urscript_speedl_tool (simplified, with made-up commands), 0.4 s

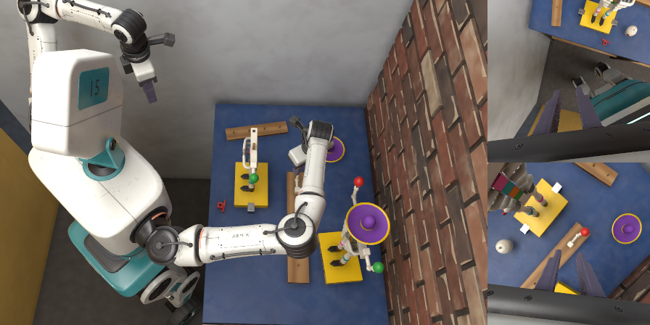R 198 1249 597, -5 100 8, 86 0 51, 31. L -254 1018 717, 0 100 -1, 39 0 -92, 30. Base. Camera 1474, 1 90 44, 100 -1 0

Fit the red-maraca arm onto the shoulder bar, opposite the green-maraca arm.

right: speedl(in_tool([-0.011, 0.013, 0.072, -0.06, 0.00, 0.71]), a=5)
right: rq_move(194)
left: speedl(in_tool([0.000, 0.000, 0.000, 0.00, 0.00, 0.00]), a=5)
left: rq_move(196)
set_base([0.000, 0.000, 0.000])
